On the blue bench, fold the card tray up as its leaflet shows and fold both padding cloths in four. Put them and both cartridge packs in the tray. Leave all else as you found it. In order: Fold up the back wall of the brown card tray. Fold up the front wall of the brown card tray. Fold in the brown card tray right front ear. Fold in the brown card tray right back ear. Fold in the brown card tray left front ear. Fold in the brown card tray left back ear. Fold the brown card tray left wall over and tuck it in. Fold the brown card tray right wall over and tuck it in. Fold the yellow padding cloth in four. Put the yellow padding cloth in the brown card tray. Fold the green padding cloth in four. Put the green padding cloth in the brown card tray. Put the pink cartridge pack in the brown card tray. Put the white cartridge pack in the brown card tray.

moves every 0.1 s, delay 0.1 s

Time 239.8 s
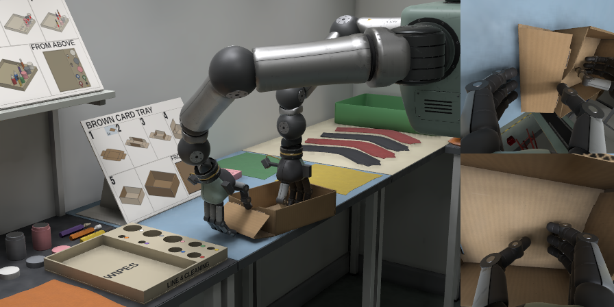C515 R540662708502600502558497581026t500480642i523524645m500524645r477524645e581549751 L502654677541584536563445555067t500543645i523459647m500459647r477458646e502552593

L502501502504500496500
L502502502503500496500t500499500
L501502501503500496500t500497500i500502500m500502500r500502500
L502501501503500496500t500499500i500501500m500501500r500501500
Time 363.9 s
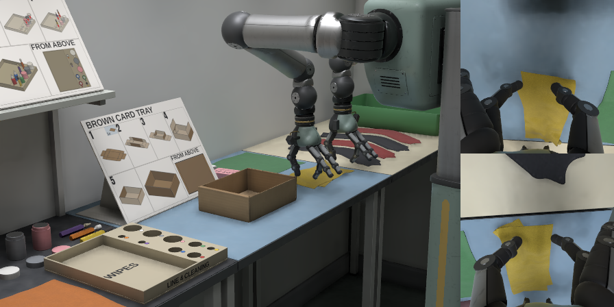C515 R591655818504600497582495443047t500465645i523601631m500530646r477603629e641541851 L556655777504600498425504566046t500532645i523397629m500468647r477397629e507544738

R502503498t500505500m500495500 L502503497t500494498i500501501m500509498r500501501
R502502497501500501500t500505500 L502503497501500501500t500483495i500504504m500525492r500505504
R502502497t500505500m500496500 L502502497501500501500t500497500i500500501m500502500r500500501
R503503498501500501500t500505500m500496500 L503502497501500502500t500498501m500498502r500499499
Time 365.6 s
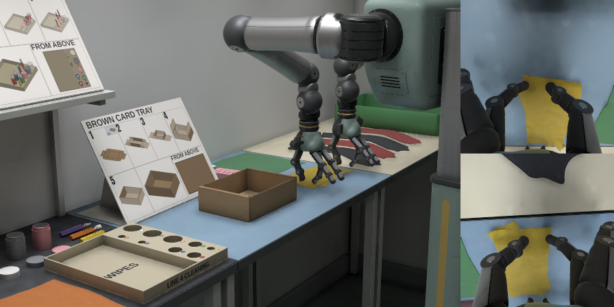C515 R593658817500600500582499443028t500476645i523601631m500522646r477602629e642543852 L558659776501600500425501566027t500523645i523397629m500478647r477398629e508547739

R500504500499500499500 L500504500
R500504500 L501504500499500499500
R501504499 L501504500
R501504499500500499500 L501504500
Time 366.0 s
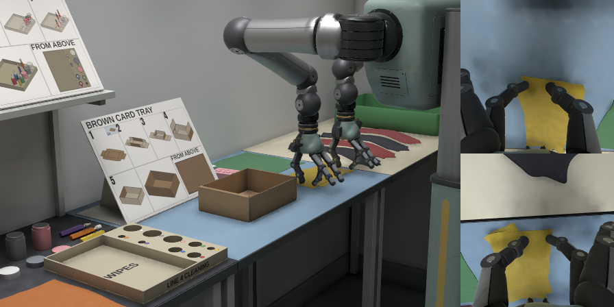C515 R593661818502600499582498443028t500476645i523601631m500522646r477602629e641545852 L558661776502600498425503566027t500523645i523397629m500478647r477398629e508548739

R500503499 L501503500500500499500
hold
hold
Rt500499501
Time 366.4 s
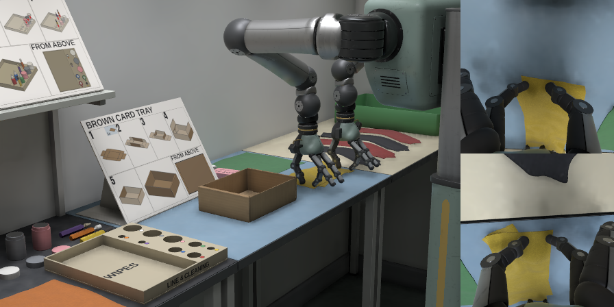C515 R592662818502600499582497443027t500477644i523601631m500522646r477602629e641546851 L558661777503600499425503566026t500523645i523397629m500478647r477398629e508549739

hold
R501501499499500499500 Lt500502501
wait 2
Rt500500501i500502498m500499501 Lt500500501m500501500
Rt500502500m500497499r500500501 Lt500497500i500501501m500505499r500501501
Rt500506498i500499500m500490497r500498502 Lt500494498i500505505m500511497r500504503
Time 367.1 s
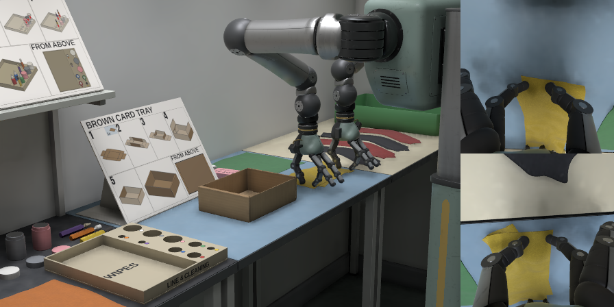C515 R592662818503600498582497443027t500477645i523600631m500522647r477602629e641546851 L558661777502600499425503566026t500522645i523397629m500479647r477398629e508549739

Rt500501500i500504497m500499500r500500501 L501502499t500500501i500500501m500500501r500499500
Ri500503497m500501501 Lt500500501i500499499m500498501
Rt500500501m500501501
Rt500504499i500501499m500492497r500497503 Lm500501500
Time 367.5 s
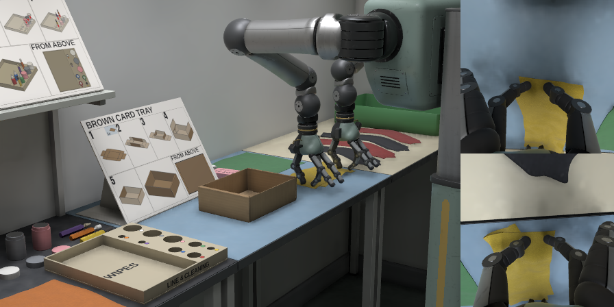C515 R592662818503600498582497443021t500480644i523599632m500519646r477602629e641546851 L558661777503600499425503566020t500519644i523399631m500482647r477397629e508549739

Rt500501501i500504497m500499500r500500499 Lt500499500m500504499r500501501
Rt500503499i500503497m500494498r500499500 Lt500495498i500500499m500511496r500504503
Rt500509497i500500499m500487495r500498502 Lt500490497i500503503m500516494r500506505
Rt500500501i500502498m500501501r500503497 Lt500489496i500505504m500516493r500506505
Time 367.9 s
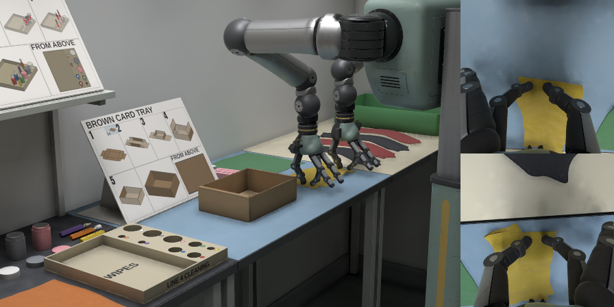C515 R592662818503600498582497443013t500482643i523601631m500513645r477599633e641546851 L558662777503600499425503566011t500517643i523402633m500488644r477400631e508549739

Rt500500501i500502499m500501502r500504496 Lt500489496i500506504m500514494r500506505
Rt500503500i500497502m500497500r500501499 Lt500504503i500494494m500490505r500495496
R500500499t500498502i500501499m500503502r500504497 Li500492493
Rt500500501i500500499m500497500r500504497 Li500491493m500491505
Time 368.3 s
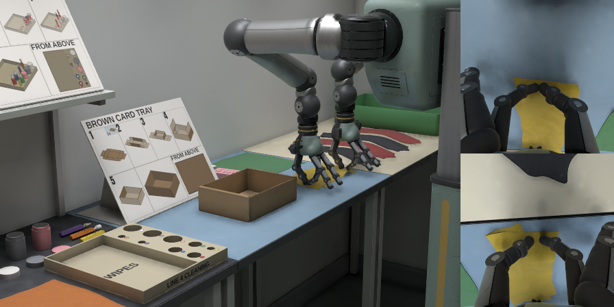C515 R593662818503600498582496443005t500486643i523599632m500509644r477598633e641546851 L558662777503600498425503566000t500512642i523404634m500493643r477401633e508549739

Rt500506498i500501499m500490496r500501499 Li500496497m500498501r500498498
Rt500499501i500504496m500502501r500502498 Lt500498499i500502502m500508497r500501501
Rt500502500i500504496m500497499r500501499 Lt500493498i500506505m500515494r500505504
Rt500497502i500504497m500508503r500504496 Lt500493497i500506505m500514494r500506505
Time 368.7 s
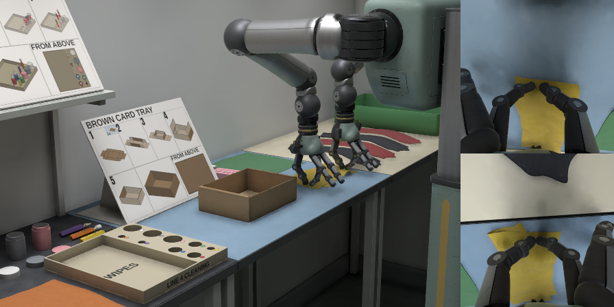C515 R593662818503600498582496443001t500488643i523597634m500507644r477599632e640546851 L558662777503600498425503566003t500512643i523399630m500492645r477398630e508549739

Rt500499502i500505495m500504502r500503497 Lt500489496i500506505m500516492r500506505
Rt500499501i500505496m500499500 Lt500504503i500495496m500493504r500496496
Rt500497502m500500501 Lt500504502i500494495m500494503
Rt500498501 Lt500499500i500496497m500502500r500497497
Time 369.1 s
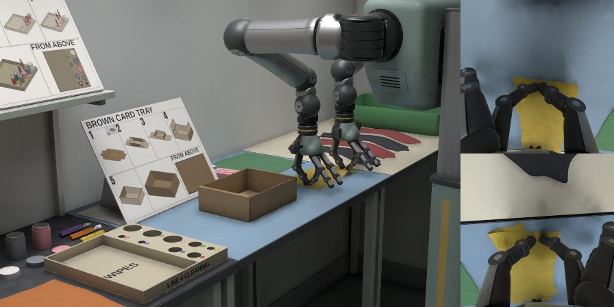C515 R593662818503600498582496443003t500489643i523602630m500509646r477599633e641546851 L558662777503600498425503566000t500510643i523401632m500494645r477402633e508549739

Rt500506498i500498502m500489495r500502498 Lt500502501i500498498m500498501r500497498
Rt500499501i500500499m500500501r500504496 Lt500501501m500501500
Rt500500501m500498499r500504496 Lt500497499i500501501m500507497r500503503
Rt500505498i500498501m500490496r500502498 Lt500493498i500506505m500513494r500506505
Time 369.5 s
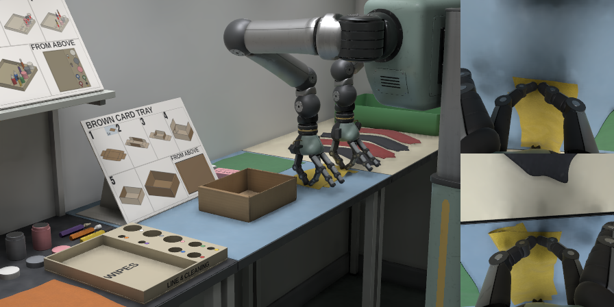C515 R592662818503600498582496443000t500490643i523601631m500507645r477598633e640546851 L558662777503600498425503566000t500510643i523398630m500493645r477397629e508549739

Rt500498502i500502498m500501501r500504496 Lt500485493m500524486r500506505
Rt500501502m500499502 Lt500475485i500506505m500536473r500506505
Ri500505495m500498502 Lt500503502i500495496m500497502r500495496
Rt500503501m500496500 Lt500500502m500500502
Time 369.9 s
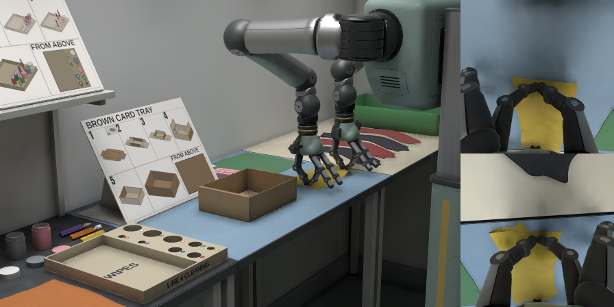C515 R592662818503600498582496443000t500491644i523598633m500506647r477597634e640546851 L558662777503600498425503566000t500508643i523404635m500496644r477404635e508549739

Rt500504500m500494499 Lm500501502
Rt500505500 Lt500498502m500504501
R501502499500500500500t500505500 Lt500497501m500505500
Rt500505500 Lt500496500m500506499
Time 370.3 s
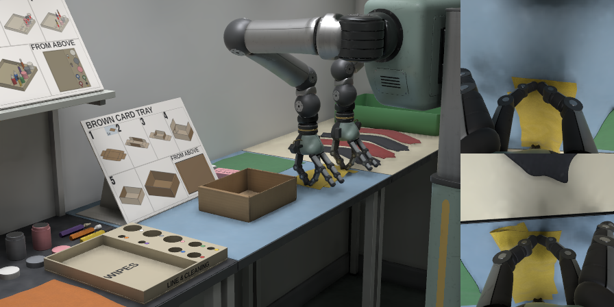C515 R592661818503600498582497443000t500492645i523598633m500506648r477597634e641546851 L558661777503600498425503566000t500508645i523398630m500494647r477398630e508549739

Rt500508496i500504497m500486493 Lt500495500
Rt500520488i500501499m500467479r500502498 Lt500494500
Rt500530479i500498502m500453462r500499501 Lt500488494i500501501m500522489r500501501
Rt500532477i500494505m500451457r500496503 Lt500476485i500504503m500539473r500504503
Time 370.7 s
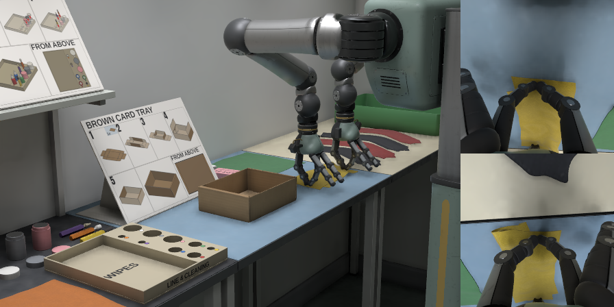C515 R592662818503600498582497443000t500495645i523599632m500505648r477597634e641546851 L558661777503600498425503566000t500506646i523398630m500494648r477398630e508549739

Ri500494505r500495503 Lt500467475i500507506m500550455r500507506
Ri500494505r500495503 Lt500468476i500506505m500549456r500506505
Ri500494504r500494504 Li500506505r500506505
Rr500493504 Lt500469478i500506505m500549457r500507505
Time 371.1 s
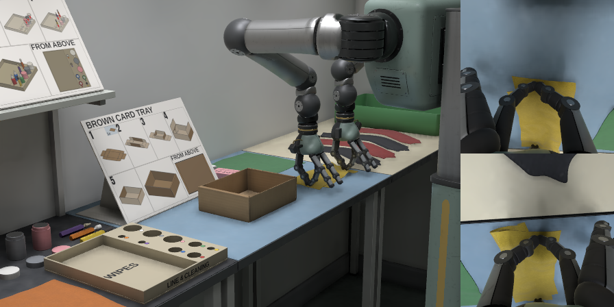C515 R592662818503600498582497443000t500496644i523593638m500505647r477591638e641546851 L558661777503600498425503566000t500504644i523404635m500494648r477404635e508549739

Ri500497502r500493504 Li500506504r500506504
Ri500496503r500494503
Ri500496503r500494503 Li500504502r500504503
Ri500498501r500495502 Li500505503r500505503
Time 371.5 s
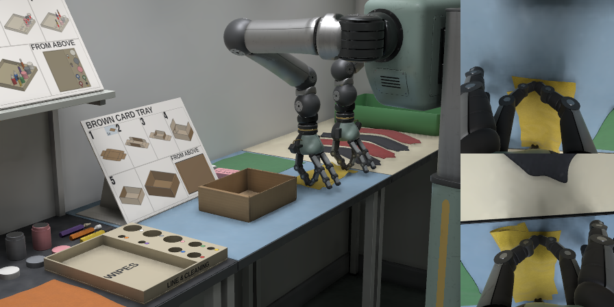C515 R592662818503600498582496443000t500496644i523588641m500505647r477583643e641546851 L558661777503600498425504566000t500504644i523411640m500494648r477411640e508549739

R500499499i500501499r500495502 L500500499i500506503r500504502
Li500506503r500501500
R500500499 Lr500501501
Lt500470478i500504502r500504502
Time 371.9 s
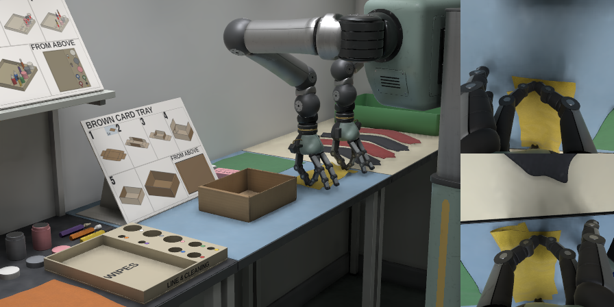C515 R592662818503600498582496443000t500496644i523584643m500505648r477578645e641546851 L558661777503600498425504566000t500504644i523417643m500494648r477415642e508549739

Li500504502r500503501
Lr500499499
Li500503501r500501500
Lr500503501
Li500501500
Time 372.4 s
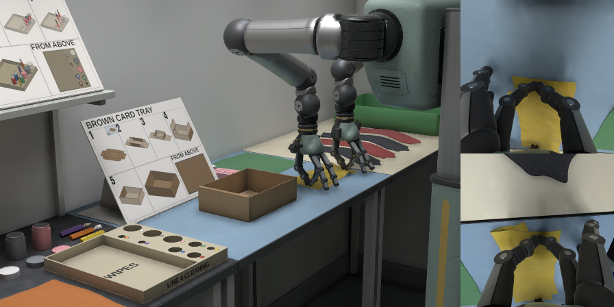C515 R592662818503600498582496443000t500496644i523584643m500505648r477578645e641546851 L558661777503600498425504566000t500504644i523423645m500494648r477418643e508549739

Lr500504502
hold
Lr500502501
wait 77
R501496499 L500497499
R501493499 L500494499
R500491499 L500492500
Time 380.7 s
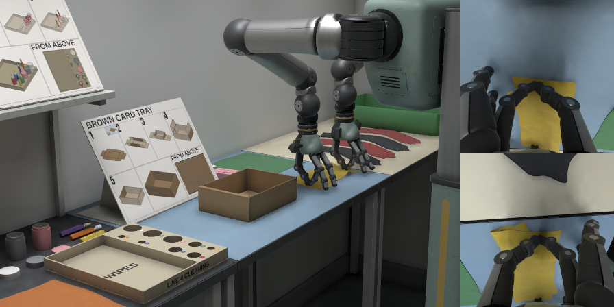C515 R593661818503600498582496443000t500496644i523584643m500505648r477578645e641545851 L558661777503600498425504566000t500504644i523423645m500494648r477423645e508549739

R501492499t500528480i500503498m500453461r500497501 L501492499t500472480i500503501m500548460r500503501
R503495497t500527482m500455464 L506495498t500473482m500546463
R506497495499500499500t500528480i500505497m500454461r500499501 L512498497499499499500t500472480i500501501m500547460r500501500
R507498494498500498500t500520486i500508495m500464473r500507497 L515499496498498498500t500480486i500493497m500537472r500493497
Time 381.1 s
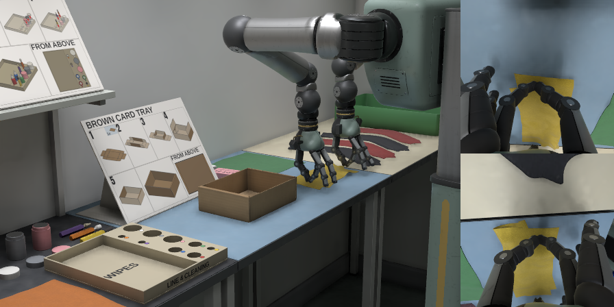C515 R593658817503600498582497443000t500496644i523584643m500506648r477576646e642544852 L559658776503600498425503566000t500504644i523425646m500494648r477424646e508547739

R507499493t500506495i500514490m500484490r500517491 L514499496t500493495i500483491m500517490r500486493
R507499493499500499500t500492500i500515488m500504499r500519489 L514499496499499499500t500507500i500481489m500497499r500480489
R507499493499500498500t500494501m500504500r500517489 L514499497499499499500i500483489r500486491
R507499493t500492501i500509492m500507501r500513490 L514499497499499498500t500508500i500486490m500493500r500487491
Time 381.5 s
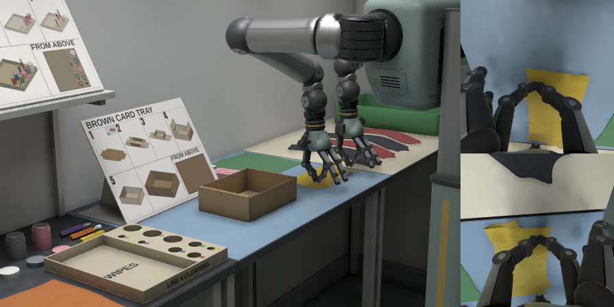C515 R596658815505600496582493443000t500493643i523594636m500506647r477589639e643544852 L565658775505600496423507564000t500507644i523411639m500494647r477412640e510549741

R507499493499500499500 L514499496499498498500m500495500r500491492
R507499494499500498500t500493500i500507494m500506500 L514499496t500507500m500494500r500493494
R507499494499500498500t500497500i500504496m500503499 L514499496499499499500t500504501
R507499493t500497500i500504496m500503499 L514499496498499499500t500504501m500496500
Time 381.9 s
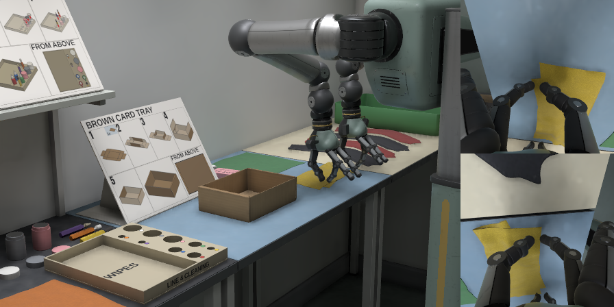C515 R599658812508600494582490443009t500486644i523599632m500513648r477602630e643544852 L571658774508600495422509562009t500514644i523397629m500488647r477399630e512550744

R507499493499500499500i500501499m500502500 L513499496498499499500m500498500
R505499495i500501499 L508499498t500501500
hold
Rt500500501
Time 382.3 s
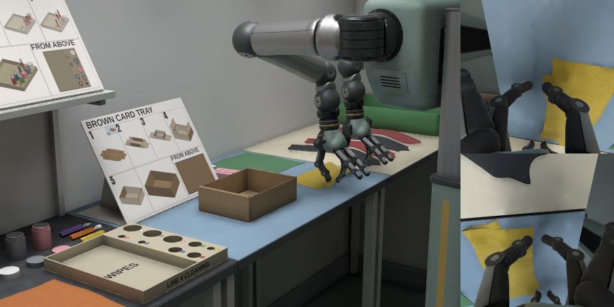C515 R602658810509599493582489443015t500483644i523603629m500515647r477602629e644545852 L577658773509599492422512561015t500517645i523397629m500484647r477398629e514552746

Rt500501501m500499500 L500499498
Lt500499500m500501499
Rt500501500
Lm500501500
hold
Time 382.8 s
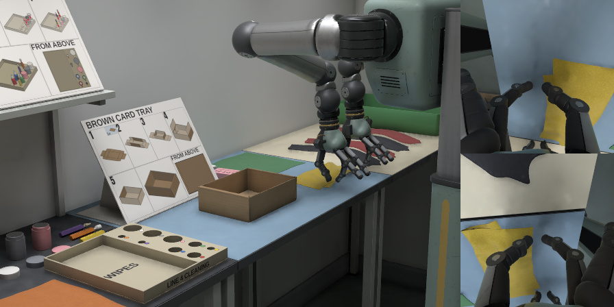C515 R602658810509599493582488443013t500484645i523602629m500515647r477602629e644545852 L577657773509599492422512561013t500516644i523397629m500486647r477398629e514551746

hold
hold
R499499499
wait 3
R500502499 L500502499
R500505499 L500505499
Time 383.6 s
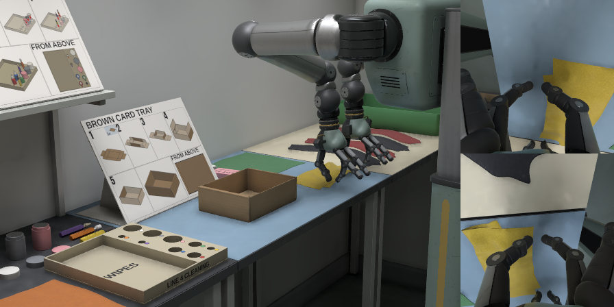C515 R602658810509599493582488443013t500484645i523602629m500515647r477602629e643545852 L577658773509599492422512561013t500516644i523397629m500486647r477398629e514551746

R500506499 L500506499
R500506500 L500506500
R499506500 L500505500
R499506499 L500505499
